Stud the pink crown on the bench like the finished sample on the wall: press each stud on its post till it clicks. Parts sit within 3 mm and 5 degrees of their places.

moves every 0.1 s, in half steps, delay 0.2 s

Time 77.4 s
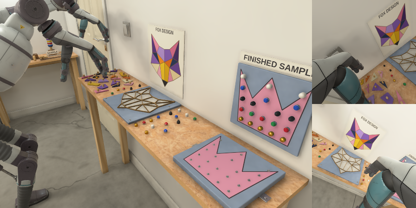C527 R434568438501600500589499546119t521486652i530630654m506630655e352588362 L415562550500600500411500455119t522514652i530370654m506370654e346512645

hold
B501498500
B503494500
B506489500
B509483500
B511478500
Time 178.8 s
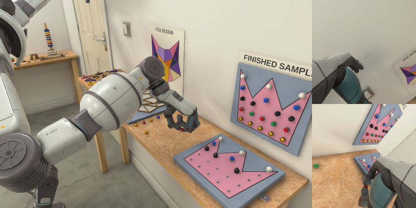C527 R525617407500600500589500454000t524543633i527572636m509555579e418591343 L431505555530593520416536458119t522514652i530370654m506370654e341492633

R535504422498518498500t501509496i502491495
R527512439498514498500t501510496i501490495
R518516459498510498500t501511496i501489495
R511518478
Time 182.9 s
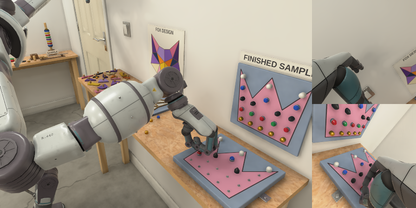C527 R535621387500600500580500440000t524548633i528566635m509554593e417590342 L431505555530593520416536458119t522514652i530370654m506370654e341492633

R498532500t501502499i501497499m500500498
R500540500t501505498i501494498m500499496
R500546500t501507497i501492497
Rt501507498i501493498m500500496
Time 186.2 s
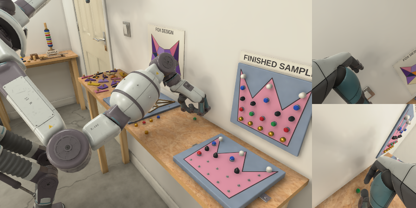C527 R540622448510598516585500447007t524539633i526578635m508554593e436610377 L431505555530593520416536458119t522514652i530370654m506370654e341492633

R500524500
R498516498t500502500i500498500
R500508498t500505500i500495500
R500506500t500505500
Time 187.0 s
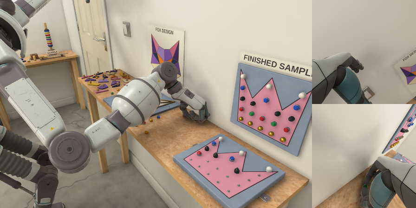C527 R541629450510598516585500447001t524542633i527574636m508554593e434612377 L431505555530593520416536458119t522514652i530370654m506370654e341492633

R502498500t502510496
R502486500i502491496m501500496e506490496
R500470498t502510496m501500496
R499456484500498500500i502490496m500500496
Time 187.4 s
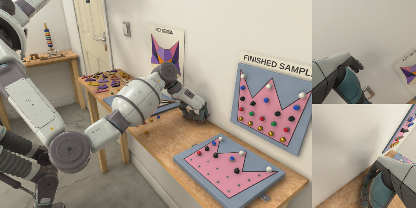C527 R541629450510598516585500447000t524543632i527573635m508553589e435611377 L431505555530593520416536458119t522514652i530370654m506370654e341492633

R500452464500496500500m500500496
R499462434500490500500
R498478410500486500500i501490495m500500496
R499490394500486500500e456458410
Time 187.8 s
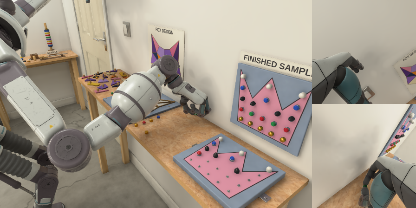C527 R541619444510598516586500449000t524543633i527572635m509554584e434606370 L431505555530593520416536458119t522514652i530370654m506370654e341492633

R499496390500486500500m500501497e450454410
R499498390500484502500
R499500392502484500500
R499500390502486500500m500501499
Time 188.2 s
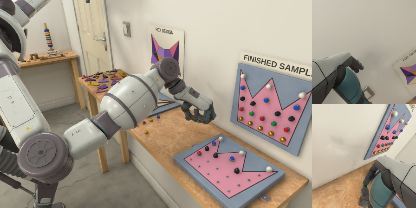C527 R541617418507598517592500461000t524543633i527572635m509554580e424597351 L431505555530593520416536458119t522514652i530370654m506370654e341492633

R497500390500486500500
R497500394500486500500
R500502400500486500500
R500506416500488500500
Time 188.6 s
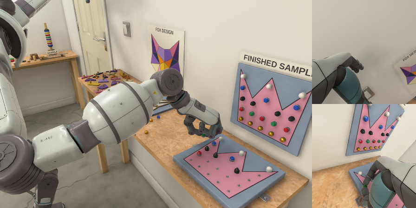C527 R541617398506598518595500470000t524543633i527572635m509555579e412590339 L431505555530593520416536458119t522514652i530370654m506370654e341492633

R499510434498492500500
R500518456498494500500
R501520474
hold
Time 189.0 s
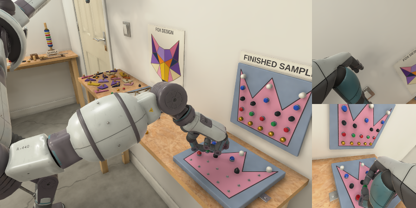C527 R540619381505598518598500478000t524543633i527572635m509555579e406589335 L431505555530593520416536458119t522514652i530370654m506370654e341492633

R498504498
hold
R500500500
hold
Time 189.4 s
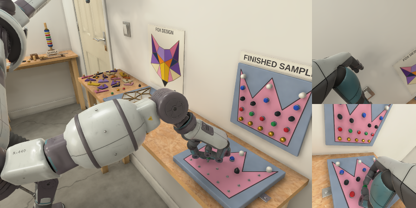C527 R540621379504598518598500479000t524543633i527572635m509555579e405590335 L431505555530593520416536458119t522514652i530370654m506370654e341492633

R502502500
R500506500
R500512500
R500514500
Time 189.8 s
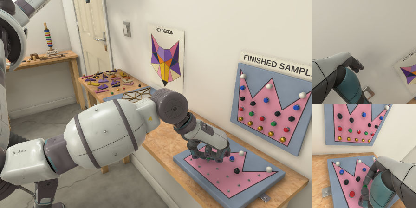C527 R540622379504598518598500479000t524543633i527572635m509555579e405590336 L431505555530593520416536458119t522514652i530370654m506370654e341492633

R500510500
hold
hold
hold
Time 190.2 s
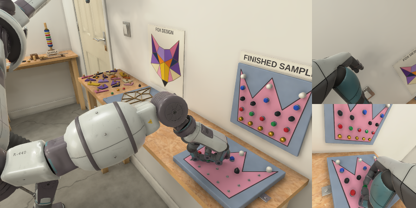C527 R540623379505598518598499479000t524543633i527572635m509555579e405591336 L431505555530593520416536458119t522514652i530370654m506370654e341492633

R500500500t501505498i501495497
R500498500t501500500i500499500
Rt500499500i500501500
Rt500499500
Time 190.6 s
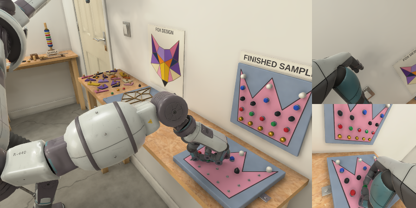C527 R540623379504598518598500479001t524543633i527573635m509555579e405591336 L431505555530593520416536458119t522514652i530370654m506370654e341492633

Rt500499500i500501500
Rt500499500i500501500
Rt500496500i500504500
R500498500
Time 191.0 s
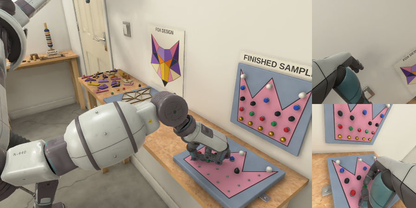C527 R540623379504598518598500479004t524541633i527575636m509555579e405591336 L431505555530593520416536458119t522514652i530370654m506370654e341492633

R500490500t500498500m500499503
R500484500t500503500i500497499m500499514
R500482500498500502500t500506501i500494500
R500482500496500502500t500506500
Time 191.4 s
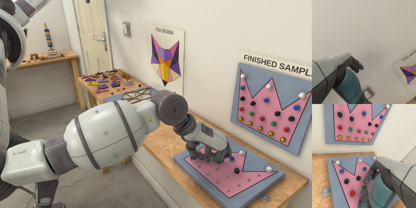C527 R540621379505598518598499479006t524539633i527577636m509554584e405590336 L431505555530593520416536458119t522514652i530370654m506370654e341492633

R500488500490498502500t500504500i501495500
R500496500486498503500t500503500i501495500
R502498500484500503500i501495500
R500502502484500505500t500503500i500495500
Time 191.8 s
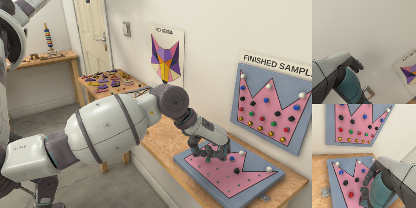C527 R540619378503599512598500480000t524545633i527570636m509554593e407586334 L431505555530593520416536458119t522514652i530370654m506370654e341492633

R500502502484500503500t500504500
R500504502488500503500t500504500
R500510500t500500499
R500516500t500501498i500497498m500500498
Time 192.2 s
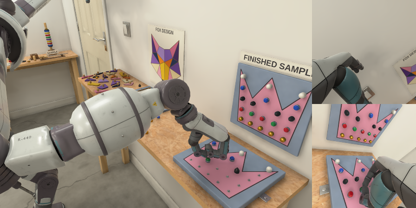C527 R540619378500600501598500479000t524548634i528566636m509554593e410581334 L431505555530593520416536458119t522514652i530370654m506370654e341492633

R500522500500500500500m500500496
R500528500t500502499i500498499
R498536500t501505499i501496499m500500496
R498540500t501508498i501493498m500500496
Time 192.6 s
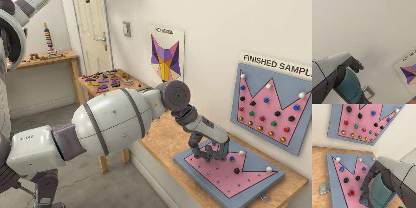C527 R541621378501600500598499479000t524548632i528565633m509555589e411582334 L431504555530593520416536458119t522514652i530370654m506370654e341492633

R498540500m500500496
Rm500500496
R498540500m500500496
Rm500500496
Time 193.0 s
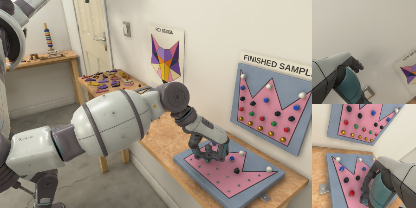C527 R541622378502600500598498479000t524549631i528565633m509555584e410582334 L430505556530593520416536458119t522514652i530370654m506370654e341492633

R498538500
R498522500m500501497
R496502502
R489482517t501502499i500498499m500500502
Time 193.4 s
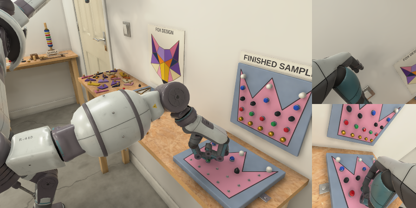C527 R541621378501600500598499479000t524550631i528565633m509555580e410582334 L430505555530593520416536458119t522514652i530370654m506370654e341492633

R478464537500502500500t501495500i499506500m500498508
R465464564500504500500t500490501i498513501m500500510e506486498
R452482584498504500500t500490502m500500508
R448496592498504500500t500493501m499500506
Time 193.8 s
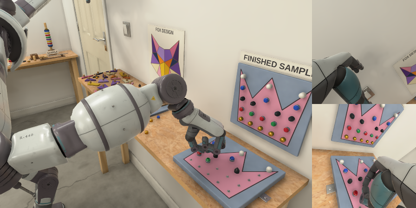C527 R536616386500600500597500478000t524545632i527570634m509554587e411581334 L431505555530593520416536458119t522514652i530370654m506370654e341492633

R450502594500504502500
R450502594502504502500i500501500
R448502594502504502500
R448500594500504500500
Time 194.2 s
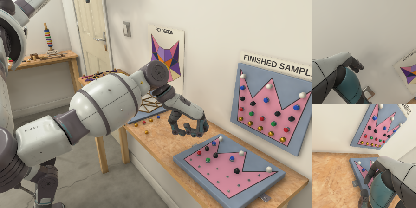C527 R525616406500600500597499475007t524538633i526577635m508554592e414582336 L431505555530593520416535458119t522514652i530370654m506370654e341492633

R448498594500504500500
R448500594500504502500e534534541
R448502594500504502500e536540548
R448502594502504502500e537550558
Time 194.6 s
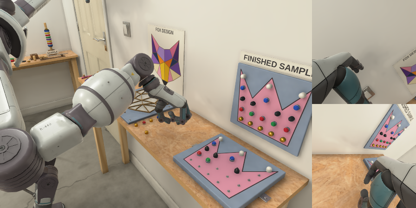C527 R513616427501600499596499471007t524538633i526578635m508554592e420589344 L431505555530593520416536458119t522514652i530370654m506370654e341492633

R448500594502504502500e537554566
R448500594500504502500
R450500592500504502500
R454502584
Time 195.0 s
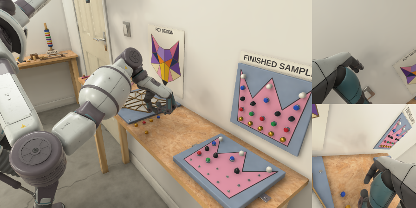C527 R501616447501600500595499468007t524538633i526578635m508554592e428600358 L431504555530593520416536458119t522514652i530370654m506370654e341492633

R459500574500502500500e533524561
R465500568500504500500e551472532
R467500560e567428511
R470500553500502502500e568414507
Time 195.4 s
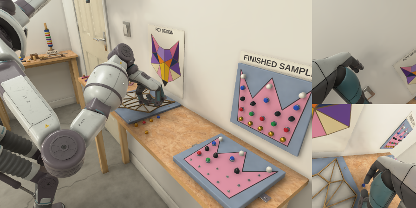C527 R492616465501600500594499465007t524538633i526578635m508554592e437604370 L431505555530593520416536458119t522514652i530370654m506370654e341492633

R470500551e565418515
R472500551502502502500e561422523
R472500551e557426532
R470500553502502502500e554432542
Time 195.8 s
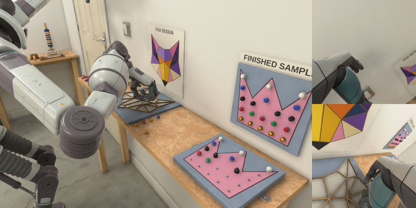C527 R485616476501600499593499464007t524538633i526578635m508554592e451586374 L431505555530593520416535458119t522514652i530370654m506370654e341492633

R468500555500502502500e554432552
R467500562500504502500e557430564
R465500568e555430574
R459500574500502502500e552436588
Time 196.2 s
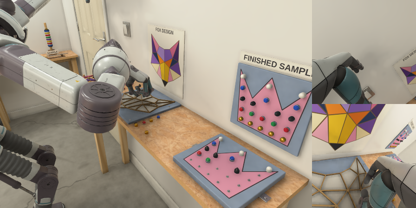C527 R478616489501600500592499462007t524538633i526578635m508554592e463571386 L431505555530593520416536458119t522514652i530370654m506370654e341492633

R452498584500504502500e551434608
R448498592500504502500e543440622
R448498594500504502500e534448627
R448500594500504502500e524456627
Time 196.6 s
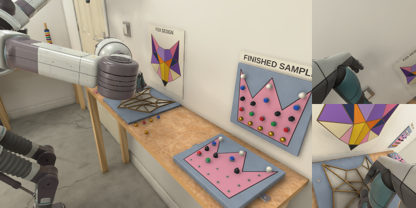C527 R467616509501600500591499459007t524538633i526578635m508554592e474558409 L431504555530593520416536458119t522514652i530370654m506370654e341492633

R448502592500504502500e515462623
R452504586500504502500e507454620
R457508574e501448606
R466508558502502500500e496446586
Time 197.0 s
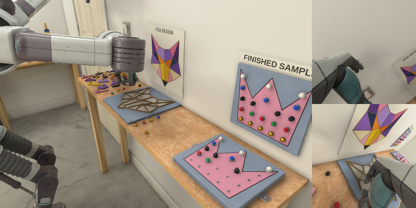C527 R457617526500600499590500456007t524538633i526578635m508554592e478548437 L431505555530593520416535458119t522514652i530370654m506370654e341492633

R476508543502502500500e495452564
R485506527e494470542
R494502510e497488516
Re500498500
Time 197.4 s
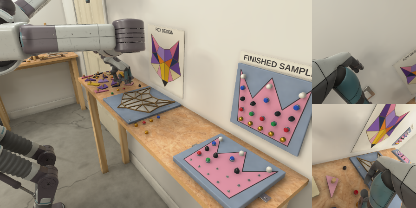C527 R451619537501600500589499455007t524538633i526578635m508554592e477538452 L431505555530593520416536458119t522514652i530370654m506370654e341492633

hold
hold
R502520508e497492514
R505538514e495482526
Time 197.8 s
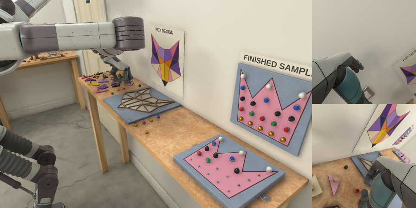C527 R451619537500600500589500455007t524538633i526578635m508554592e477538452 L431505555530593520416536458119t522514652i530370654m506370654e341492633

R502540510e497492520
R502534502e498510508
R500524500
R500516498t500503500i500498500
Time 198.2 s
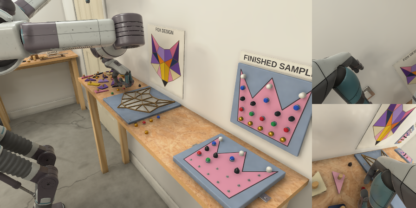C527 R452627539500600500589500455007t524538633i526578635m508554592e476537456 L431505556530593520416536458119t522514652i530370654m506370654e341492633

R500510498t500506500i501495500
R500506500
Ri501495500
Rt500500499i500498499
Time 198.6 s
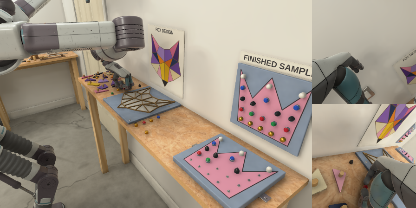C527 R452629538500600500589500455001t524543633i527574636m508554592e476539456 L431505555530593520416536458119t522514652i530370654m506370654e341492633

Rt501504497i501495497m500500498
Rt501508495i501491495m501500496
R500498502t501510495i501491495
R500486502i501490495m500500496
